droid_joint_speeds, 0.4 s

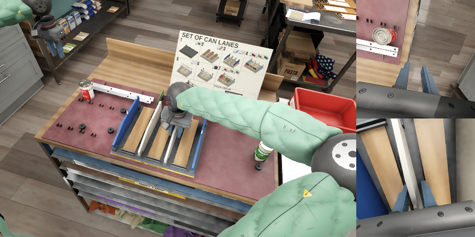R joints 128 28 -127 113 -63 64 54, 683 -55 48, -1 0 -100, -23 97 0, 26. L joints 139 70 -125 103 -73 98 42, 687 533 195, 0 0 -100, -23 97 0, 26. Torso joints 528. Camera 190 -282 756, 60 27 -75, 48 -87 7

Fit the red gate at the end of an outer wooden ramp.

[0.05, 0.02, 0.05, -0.02, 0.06, 0.08, -0.03, 0.77, 0.00, 0.00, 0.00, 0.00, 0.00, 0.00, 0.00, 0.77, 0.000]
